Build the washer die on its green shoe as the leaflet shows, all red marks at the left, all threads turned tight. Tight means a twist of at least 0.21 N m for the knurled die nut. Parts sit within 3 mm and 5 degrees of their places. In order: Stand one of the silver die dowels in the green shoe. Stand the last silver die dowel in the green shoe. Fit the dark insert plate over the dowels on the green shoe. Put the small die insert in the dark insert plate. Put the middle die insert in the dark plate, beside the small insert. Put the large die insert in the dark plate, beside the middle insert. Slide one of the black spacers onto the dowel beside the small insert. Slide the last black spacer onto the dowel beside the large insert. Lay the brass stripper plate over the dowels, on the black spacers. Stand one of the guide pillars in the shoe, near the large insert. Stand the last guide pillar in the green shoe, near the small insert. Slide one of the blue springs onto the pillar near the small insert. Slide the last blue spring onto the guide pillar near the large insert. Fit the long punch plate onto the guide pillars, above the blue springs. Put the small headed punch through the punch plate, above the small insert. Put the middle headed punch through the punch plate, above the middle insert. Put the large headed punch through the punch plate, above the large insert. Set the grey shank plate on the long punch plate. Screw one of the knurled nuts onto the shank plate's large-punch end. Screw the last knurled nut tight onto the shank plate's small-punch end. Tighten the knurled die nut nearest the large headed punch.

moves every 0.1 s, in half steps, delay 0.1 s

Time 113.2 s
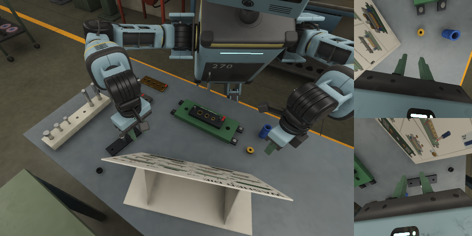C552 R465630329500600499433499426034e433579399 L579630312501600500582499557031e645580350

R400522499e483520527 L508512491
R405520484500500500505e494508511 L503508497499500502500
R415518462
R428520439 L500502500
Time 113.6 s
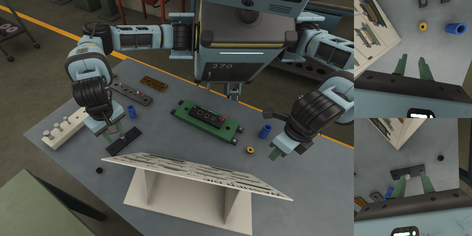C552 R445634330500600500433500426039e429584405 L581632309501600500582499557031e646582350

R444526423
R457536419
R473550435
R484558456
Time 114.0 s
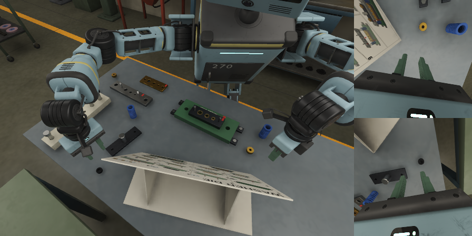C552 R429640315501600500433501426039e436585392 L581633309501600499582500557031e646582350

R490554477
R498542490
R501526496
R501514498
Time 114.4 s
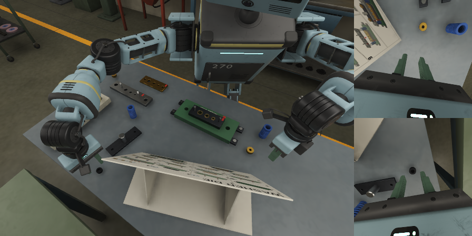C552 R426652310500600500433500426039e440590385 L581633309501600499582500557031e646582350

R501506498
hold
hold
hold
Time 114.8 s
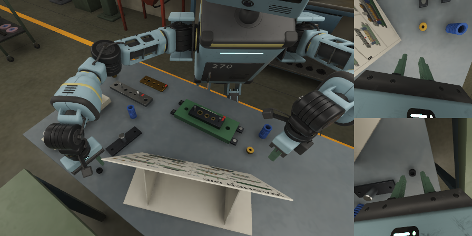C552 R426654309500600500433500426039e440591385 L581633309501600499582500557031e646582350

R502508501
R502518501
R502526501
R502528501
R500524500
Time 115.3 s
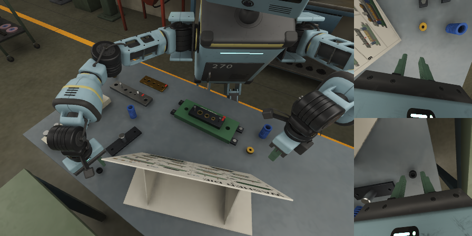C552 R427657309500600500433500426039e440592385 L581633309501600499582500557031e646582350

R500518500
R500510500
R500504500
R500502500
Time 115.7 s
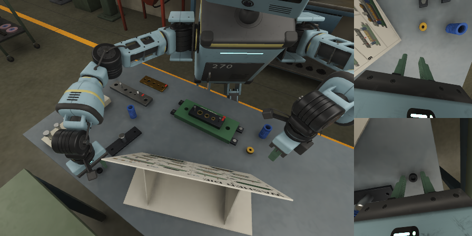C552 R427661310500600500433500426039e440594384 L581633309501600499582500557031e646582350

R500500500500500500462
R500500500
hold
hold
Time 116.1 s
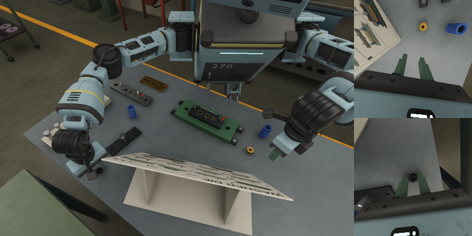C552 R426661310500600500433500426021e440594384 L581633309501600499582500557031e646582350

hold
hold
R500494500e501492498
R500484500e502484501
R505462507
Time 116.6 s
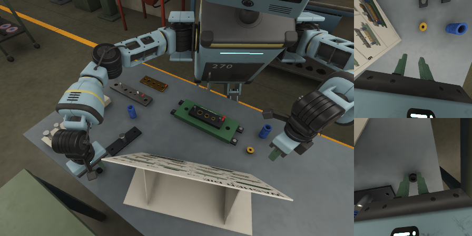C552 R426661310500600500433500426020e440594384 L581633309501600499582500557031e646582350

R511436522
R523426542
R536440567500498500500
R546462583
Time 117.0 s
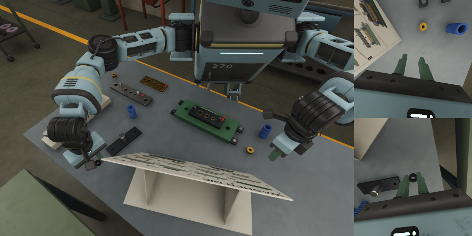C552 R429649314500600499433499426020e436587391 L581633309501600500582500557031e646582350

R552480588
R563492584
R576496574
R586496565
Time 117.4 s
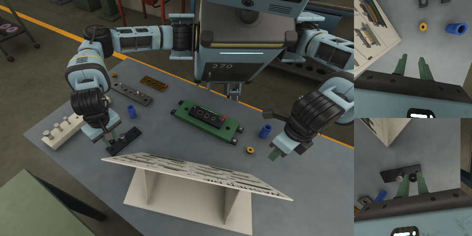C552 R441643332500600498434499425020e427588408 L581633310501600500582500557031e646582350

R595496554e497494513
R600498545
R602498536
R606498532
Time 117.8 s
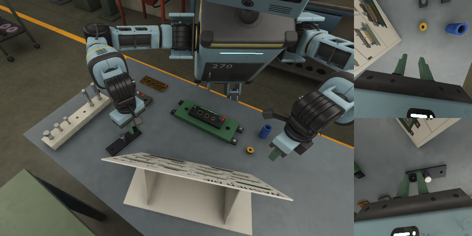C552 R462642344499600499434499425020e426588412 L581633309501600500582500557031e646582350

R607496527501498498500
R606496522e530464447
R609498518
R607496517
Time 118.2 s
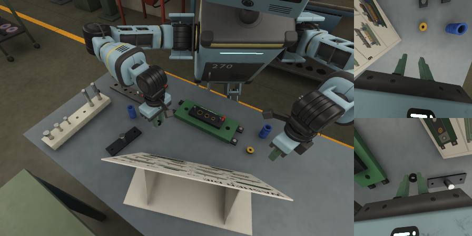C552 R485641349500600499434499425020e430582403 L581633309501600499582500557031e646582350

R607496517
R605496516e561466431
R607496514e569466430
R608496516e578466432 L500500500
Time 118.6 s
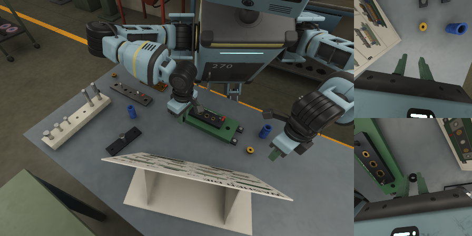C552 R509641353500600499434499425020e442575388 L581633309501600500582500557031e646582350

R608498516e583470436
R601498515e585476443
R590500513e580486452
R574502511e567490464
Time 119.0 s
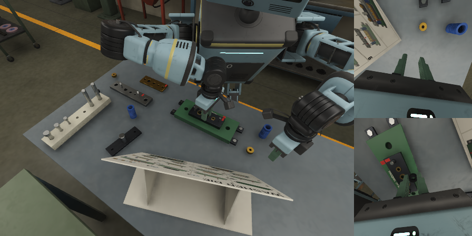C552 R532640356499600499434499425020e460568373 L581633309501600500582500557031e646582350

R555506508500498500500
R535506505
R516510503
R503508500
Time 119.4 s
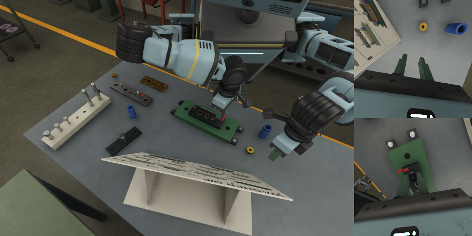C552 R545641357499600499435499424020e472567367 L581633309501600500582500557031e646582350

R498504499
R498502499
hold
hold
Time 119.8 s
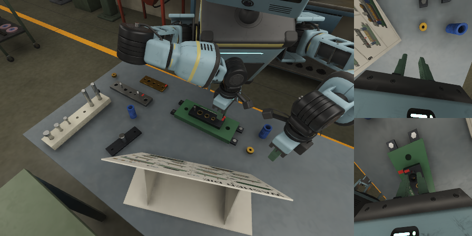C552 R546642357500600499435499424020e472567366 L581633309501600499582500557031e646582350

hold
R500504500
R500506500
R500508500
R500508500501500498500
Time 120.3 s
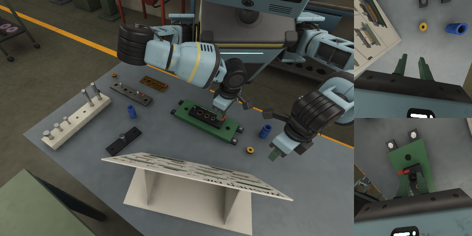C552 R546643357500600499435499424020e472568366 L581633309501600499582500557031e646582350

R500510500
R498510499
R500512500
R500514500
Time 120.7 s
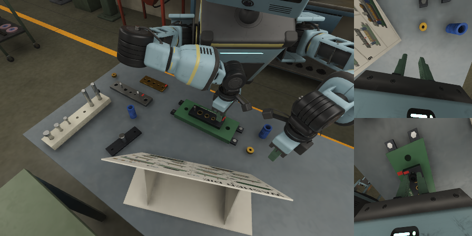C552 R545645357500600500435500424020e472569366 L581633309501600499582500557031e646582350

R500518500
R500522500
R500520500
R500516500
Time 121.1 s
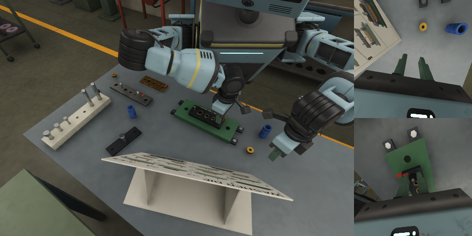C552 R546648357500600500435500424020e473571365 L581633309501600499582500557031e646582350

R500508500
hold
hold
R500504500500500500510
R500504500500500500507
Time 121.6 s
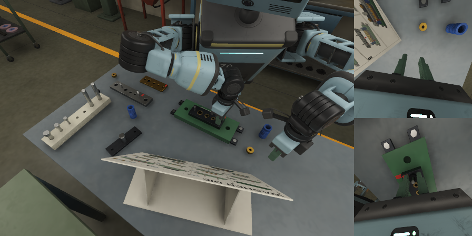C552 R546650357500600500435500424020e473572364 L581633309501600499582500557031e646582350

R500504500
hold
R500500500
R500494500
R498476499
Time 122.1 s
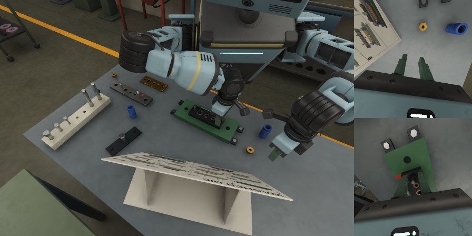C552 R546651357500600500435500424027e473572364 L581633309501600500582500557031e646582350

R494452495e492470517
R484436482
R466434465500502500500
R457444455
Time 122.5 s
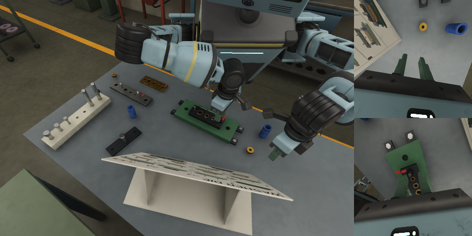C552 R543639354500600499435500424027e470567367 L581633310501600499582500557031e646582350

R457454455
R463468463
R473484473
R484498485
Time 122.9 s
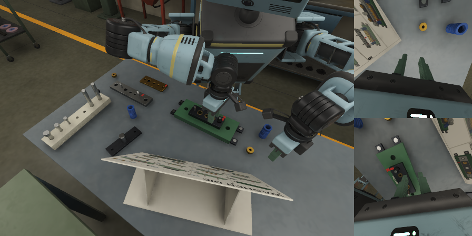C552 R534631346501600500434500425027e463566372 L581633309501600499582500557031e646582350

R494506495
R498508499
hold
hold
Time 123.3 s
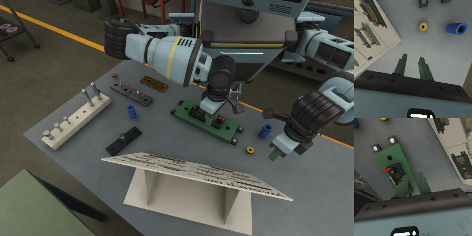C552 R532632344500600500434500425027e462567373 L581633309501600499582500557031e646582350

hold
B498501496
B491503484
B482507467
B475510451
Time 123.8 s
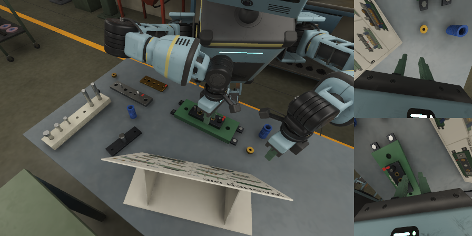C552 R530632347500600500432500427027e461567376 L577633311501600500584499554031e645582350

B470513441
B467515436
R503500500 B467514436
B471513442
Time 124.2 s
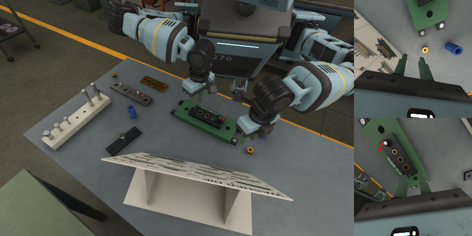C552 R519632370500600500420500440027e456567408 L559633325501600499593499538031e633582350

B476510453
B484507468
B493503485
hold
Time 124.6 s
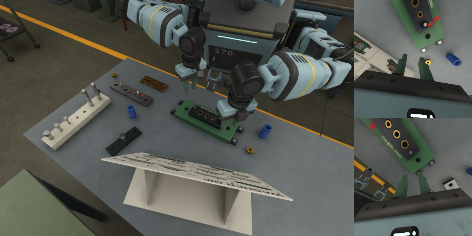C552 R514631386500600499413500451027e456567435 L548633337501600499597500525031e623582353

hold
hold
hold
hold
